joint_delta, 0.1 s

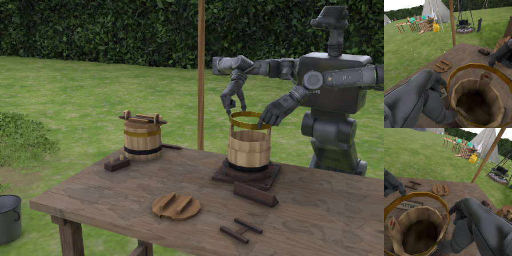R joints 95 58 -82 113 64 -68 81, 528 -200 245, 11 36 -93, 97 -25 2, 45, tips 11 5 124, 14 85 125, 6 43 73, -9 40 64, -21 39 59. L joints 108 24 -105 88 85 -39 66, 566 -45 237, -9 -46 -88, -97 25 -2, 38, tips 10 -10 124, 13 -84 125, 6 -44 73, -10 -41 65, -21 -39 58. Torso joints 284. Base. Camera 1756 549 638, -74 -60 -31, -63 78 0

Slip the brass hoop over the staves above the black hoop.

R496499500501497505502498t505501500i501498500m500500499r500500499l500500500 L497496500501496504506498t504499500i503502501m500500500r500500499l500500499 B500500500
